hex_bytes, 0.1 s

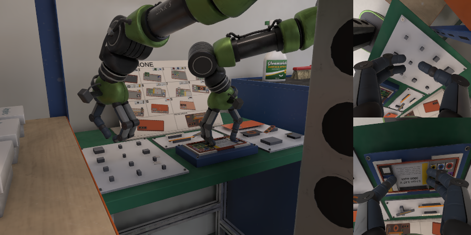R 126 230 709, -1 100 0, -89 -1 -46, 62, tips 0 -41 145, 12 37 146, -12 38 146. L -150 185 573, 0 100 0, -84 0 54, 22, tips 0 20 129, 12 -20 131, -12 -19 131. Base. Camera 271, 0 23 97, 100 2 0

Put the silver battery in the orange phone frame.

800800800800800800768800800800800800800800811804800800800800800800D24800800800800800800800800800800800800
